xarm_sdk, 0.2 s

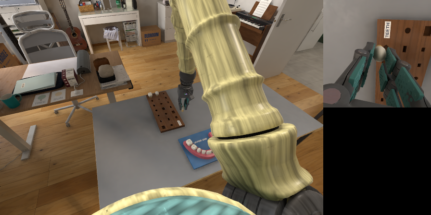R 650 -502 143, 1 0 -100, 45 89 1, 20. Base. Head -30 45. Camera 120 -42 811, 61 -35 -71, -50 -87 0
arm.set_servo_cartesian([649.9, -501.7, 142.6, 179.5, 0.6, 153.5])
arm.set_gripper_position(155)
base.move(0.0, 0.0, 0.0)
head.move(-29.9, 44.9)

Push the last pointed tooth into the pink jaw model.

arm.set_servo_cartesian([595.3, -513.2, 143.1, 179.4, 0.0, 150.0])
arm.set_gripper_position(0)
head.move(-30.1, 44.9)
